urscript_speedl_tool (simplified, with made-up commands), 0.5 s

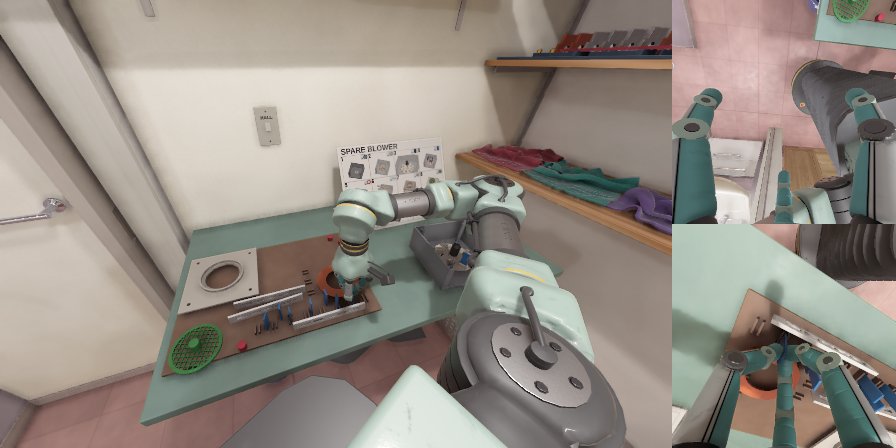R 38 469 354, 0 100 0, -96 0 -29, 0, tips 0 -9 146, 5 4 145, -5 5 144. L -395 180 -46, 0 100 0, 58 0 81, 142, tips 0 82 147, 71 -41 147, -71 -41 147. Base. Head -42 36. Camera 527, 0 59 81, 100 0 0

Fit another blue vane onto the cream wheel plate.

right: speedl(in_tool([-0.032, -0.117, -0.160, 0.00, -0.01, -0.53]), a=5)
right: rq_move(219)
right: set_thumb([0.000, 0.000, 0.000])
right: set_index([0.001, -0.003, 0.001])
right: set_middle([0.000, 0.000, -0.002])
left: speedl(in_tool([0.000, -0.001, 0.000, 0.00, 0.00, 0.00]), a=5)
left: rq_move(0)
left: set_thumb([0.000, 0.000, 0.000])
left: set_index([0.000, 0.000, 0.000])
left: set_middle([0.000, 0.000, 0.000])
set_base([0.000, 0.000, 0.000])
set_head([0.00, 0.00])
